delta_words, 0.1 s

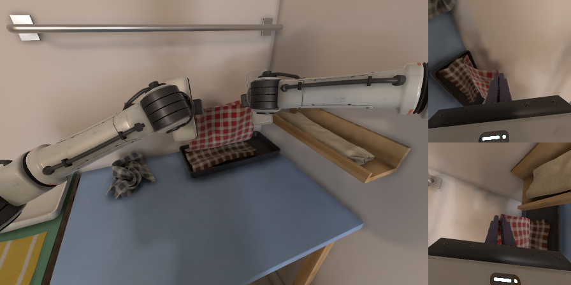R 130 210 593, 12 37 92, 16 91 -38, 9. L -65 211 515, 4 38 92, -15 -91 38, 2. Base. Head 0 32. Camera 427, 0 53 85, 100 0 0

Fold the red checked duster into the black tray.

R right 3 down 7 near 8 tipnear 2 close 3 L right 4 down 8 near 9 tipnear 1 close 2 B500500500 E500500
